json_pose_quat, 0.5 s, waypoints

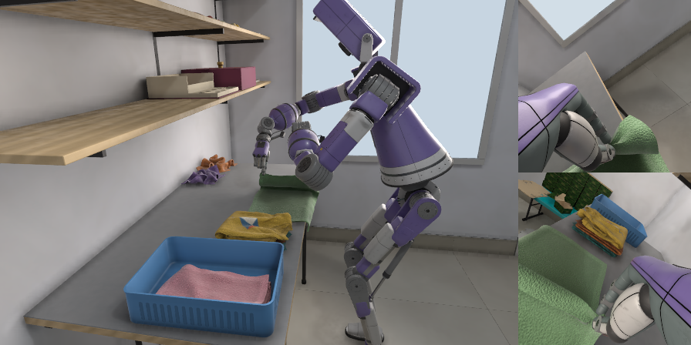R 488 -60 100, 0 12 -99, 4 99 12, 0, tips 17 39 123, 19 55 124, 7 45 63, -10 43 55. L 299 -67 101, 0 11 -99, -2 99 11, 0, tips 14 -39 123, 16 -56 124, 6 -45 63, -10 -43 56. Base. Camera 185 1309 569, 22 -92 -32, -98 -22 -3
{"right": {"position": [0.488, -0.060, 0.100], "rotation": [0.000, 0.018, 0.998, 0.060], "gripper": 0.000, "thumb": [0.017, 0.039, 0.123], "index": [0.019, 0.055, 0.124], "middle": [0.007, 0.045, 0.063], "ring": [-0.010, 0.043, 0.055]}, "left": {"position": [0.299, -0.067, 0.101], "rotation": [0.002, 0.008, -0.998, -0.056], "gripper": 0.000, "thumb": [0.014, -0.039, 0.123], "index": [0.016, -0.056, 0.124], "middle": [0.006, -0.045, 0.063], "ring": [-0.010, -0.043, 0.056]}, "base": [0.000, 0.000, 0.000]}

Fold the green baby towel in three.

{"right": {"position": [0.487, -0.024, 0.074], "rotation": [0.002, 0.018, 0.998, 0.066], "thumb": [0.017, 0.055, 0.117], "index": [0.019, 0.039, 0.117]}, "left": {"position": [0.298, -0.034, 0.075], "rotation": [0.002, 0.007, -0.998, -0.065], "thumb": [0.017, -0.056, 0.116], "index": [0.019, -0.040, 0.118]}}
